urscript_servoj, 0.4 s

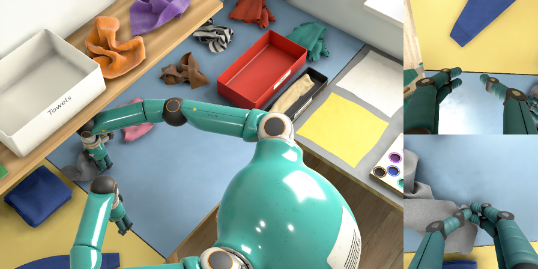R joints 114 26 -87 34 -78 82 50, 669 -76 16, -4 2 -100, -95 32 5, 0, tips 0 -7 143, 12 8 146, -12 4 144. L joints 120 66 -83 113 -81 82 55, 473 137 115, 1 0 -100, 95 -30 1, 33, tips 0 25 146, 12 -25 147, -12 -24 147. Torso joints 365. Base. Camera -100 665 1614, 25 -51 -82, -92 -39 -4
servoj([1.9946, 0.4497, -1.5246, 0.5906, -1.3641, 1.4295, 0.8756]) # right
rq_move(255) # right
set_thumb([0.000, -0.007, 0.143]) # right
set_index([0.012, 0.008, 0.146]) # right
set_middle([-0.012, 0.004, 0.144]) # right
servoj([2.0986, 1.1538, -1.4571, 1.9716, -1.4075, 1.4375, 0.9577]) # left
rq_move(189) # left
set_thumb([0.000, 0.025, 0.146]) # left
set_index([0.012, -0.025, 0.147]) # left
set_middle([-0.012, -0.024, 0.147]) # left
set_torso([0.365])
set_base([0.000, 0.000, 0.0000])

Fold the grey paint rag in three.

servoj([1.9983, 0.4615, -1.5241, 0.6107, -1.3641, 1.4310, 0.8853]) # right
set_thumb([0.000, -0.001, 0.141]) # right
set_index([0.012, 0.001, 0.143]) # right
set_middle([-0.012, 0.002, 0.143]) # right
set_index([0.012, -0.024, 0.147]) # left
set_middle([-0.012, -0.023, 0.147]) # left
